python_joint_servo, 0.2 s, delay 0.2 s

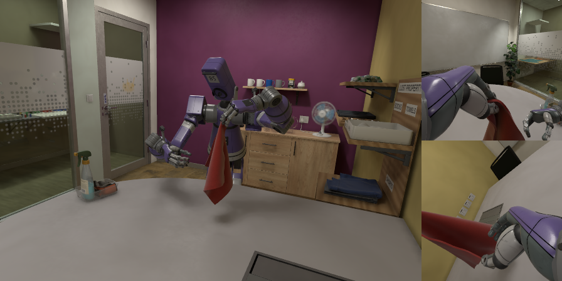R joints 60 19 0 91 78 -75 46, 591 -103 269, -12 98 -17, 97 8 -22, 39, tips 14 19 124, 21 74 125, 4 74 126, -13 75 121. L joints 117 31 -52 61 107 -67 4, 652 68 464, -9 -66 -74, -82 47 -32, 0, tips 15 -39 124, 22 -52 126, 4 -51 127, -12 -47 122. Torso joints 404. Base. Camera 1701 204 617, -96 -17 -22, -19 98 4
right.servo_j([1.050, 0.328, 0.008, 1.581, 1.365, -1.303, 0.795])
right.gripper.move(0.039)
right.move_thumb(0.014, 0.019, 0.124)
right.move_index(0.021, 0.074, 0.125)
right.move_middle(0.004, 0.074, 0.126)
right.move_ring(-0.013, 0.075, 0.121)
left.servo_j([2.039, 0.534, -0.903, 1.066, 1.867, -1.161, 0.076])
left.gripper.move(0.000)
left.move_thumb(0.015, -0.039, 0.124)
left.move_index(0.022, -0.052, 0.126)
left.move_middle(0.004, -0.051, 0.127)
left.move_ring(-0.012, -0.047, 0.122)
torso.move(0.404)
base.move(0.000, 0.000, 0.000)

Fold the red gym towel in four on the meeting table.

right.servo_j([1.034, 0.296, -0.023, 1.607, 1.325, -1.272, 0.815])
right.move_thumb(0.015, 0.019, 0.124)
left.servo_j([2.039, 0.534, -0.903, 1.064, 1.869, -1.163, 0.074])
left.move_thumb(0.021, -0.079, 0.101)
left.move_index(0.018, -0.025, 0.112)
left.move_middle(0.005, -0.036, 0.118)
